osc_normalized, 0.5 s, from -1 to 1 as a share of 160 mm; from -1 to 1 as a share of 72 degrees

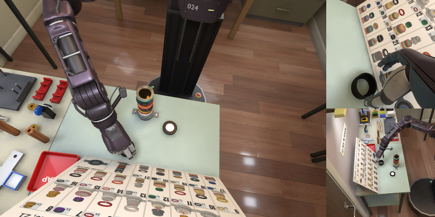R 575 -170 69, -1 0 -100, 71 70 -1, 63, tips 12 1 105, 20 77 106, 6 77 105, -8 34 55, -18 32 50. Base. Camera 712 -69 621, -46 0 -89, -16 98 8

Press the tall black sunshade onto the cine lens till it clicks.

[0.001, 0.000, -0.104, 0.002, -0.002, 0.083, -0.57, 0.000, 0.000, 0.000, 0.000, 0.000, 0.000, 0.000, 0.000, 0.000, 0.000, 0.000, 0.000, 0.000, 0.000, 0.000, 0.000, 0.000, 0.000]
